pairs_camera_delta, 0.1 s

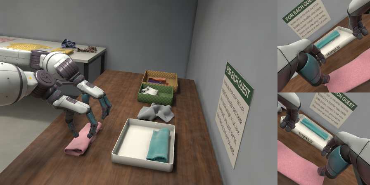R -223 161 1043, 13 95 30, 99 -9 -13, 38, tips 22 29 153, 30 87 154, 6 87 154. L -193 105 1212, 12 95 30, -97 4 25, 38, tips 21 -29 153, 30 -88 154, 6 -87 155. Base. Camera 1402, 9 -94 -33

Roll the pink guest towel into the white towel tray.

R: position x=-16 y=+0 z=+3 rotation rx=-0.4 ry=+0.7 rz=-2.1 grip=+1 thumb thumb_x=+0 thumb_y=+0 thumb_z=+0 middle middle_x=+0 middle_y=+1 middle_z=+0 | L: position x=-16 y=+0 z=+3 rotation rx=-0.4 ry=+0.7 rz=-2.1 grip=+1 thumb thumb_x=+0 thumb_y=+0 thumb_z=+0 index index_x=+0 index_y=+0 index_z=+0 middle middle_x=+0 middle_y=+0 middle_z=+0 | base forward=+0 left=+0 turn_left=+0.0
